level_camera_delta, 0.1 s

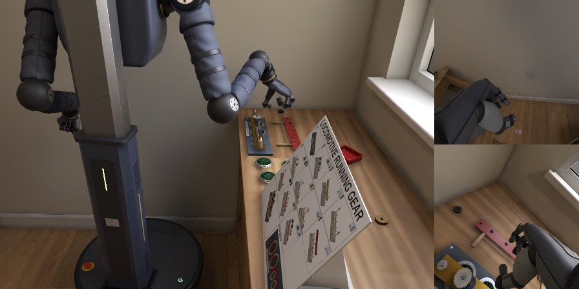R 239 561 1293, -7 100 3, 99 7 12, 31, tips 16 15 107, 16 79 108, 6 43 74, -10 40 66, -22 39 59. L -590 712 1340, 0 100 0, 59 0 -81, 10, tips 15 -29 124, 15 -64 126, 6 -44 74, -10 -40 66, -22 -39 59. Base. Camera 1418, 0 49 87, 100 -1 0

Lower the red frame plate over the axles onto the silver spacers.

R540515479498508495500t500500500i500500500m499501500r500500500l500500500 L500500500t500500500i500500499m500500499r500500500l500500500 B500500500
